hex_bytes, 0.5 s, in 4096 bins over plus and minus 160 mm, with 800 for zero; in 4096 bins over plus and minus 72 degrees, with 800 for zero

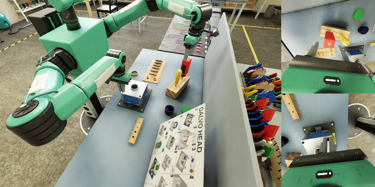R -122 536 500, 0 100 -1, -94 0 33, 8. L 262 415 646, -1 100 1, -63 0 -78, 65. Base. Camera 666, -2 75 66, 100 3 0

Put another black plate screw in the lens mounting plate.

7C383C822800800800FFF800800800800800800694800800800
